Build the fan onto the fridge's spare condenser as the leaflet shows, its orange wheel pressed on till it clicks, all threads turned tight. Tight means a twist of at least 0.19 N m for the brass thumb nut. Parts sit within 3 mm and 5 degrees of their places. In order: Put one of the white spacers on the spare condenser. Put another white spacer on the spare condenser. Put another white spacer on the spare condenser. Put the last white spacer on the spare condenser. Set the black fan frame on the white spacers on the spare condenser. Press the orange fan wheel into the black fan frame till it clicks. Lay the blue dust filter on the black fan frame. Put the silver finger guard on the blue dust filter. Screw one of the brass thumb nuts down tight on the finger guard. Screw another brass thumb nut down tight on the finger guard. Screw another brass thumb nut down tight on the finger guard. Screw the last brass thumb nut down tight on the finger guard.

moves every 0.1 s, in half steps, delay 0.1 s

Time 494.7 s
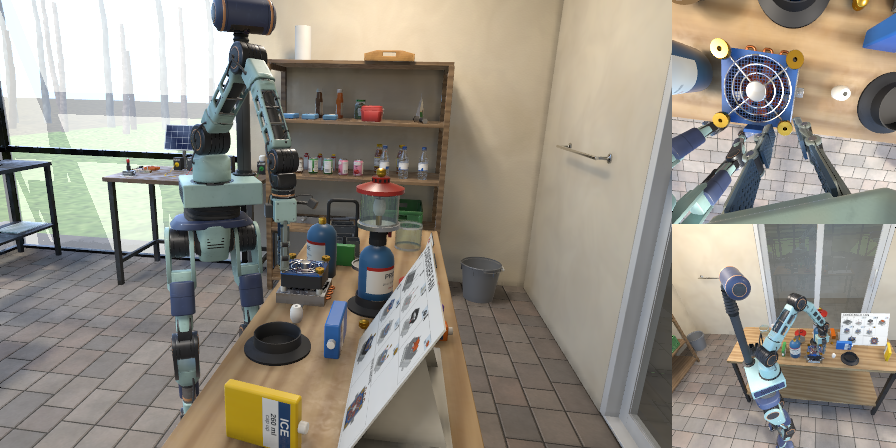C515 R463608560500600500533500406035e433472608

R500500500500390500500
R500500502500388500500
R498500500500390500500
R500500500500390500500
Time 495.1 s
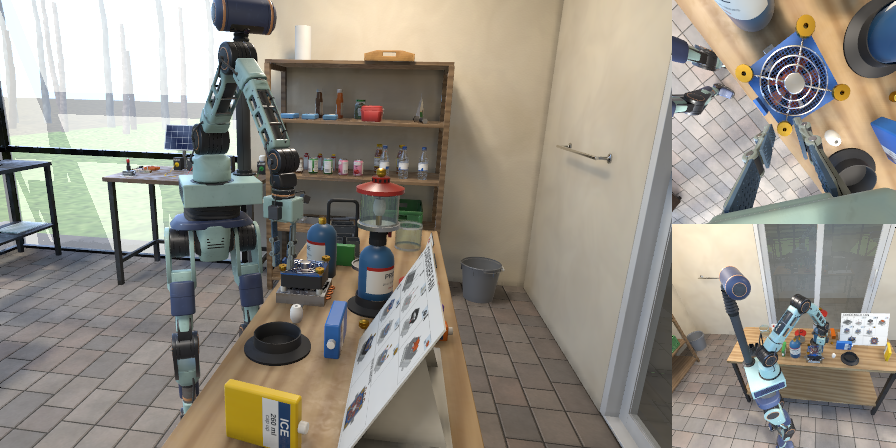C515 R463608560500600500592500462035e426471603

R500502500500390500500
R500502500500390500500e472508478
R500500500502408500478
R500498500500484500500
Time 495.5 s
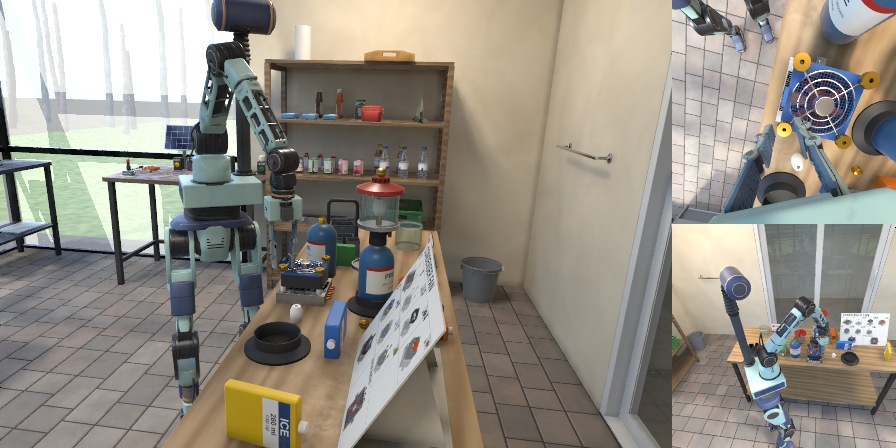C515 R463608560500600500591500541035e419473598

R500500498500564500500
R500500500500604500500
R500500500500612500500
R500500500500610500500
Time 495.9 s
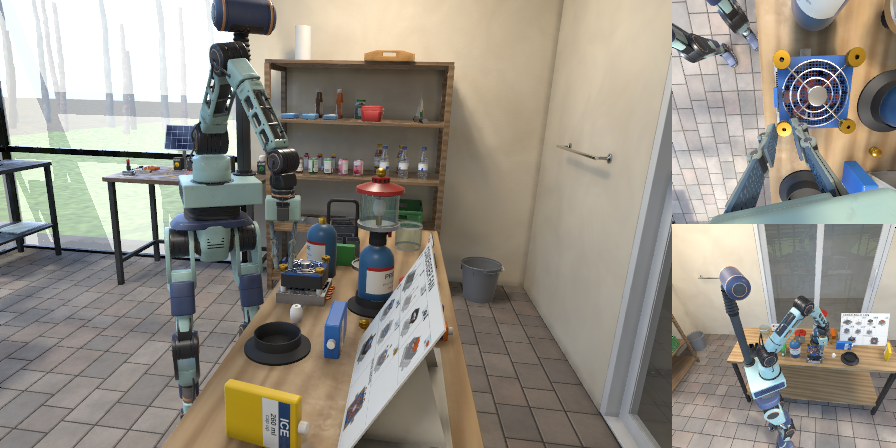C515 R463608560500600500600500497025e421472600

R500500500500612500500
R498500500498610500500
R498500502498608500500
R498500502500610500500
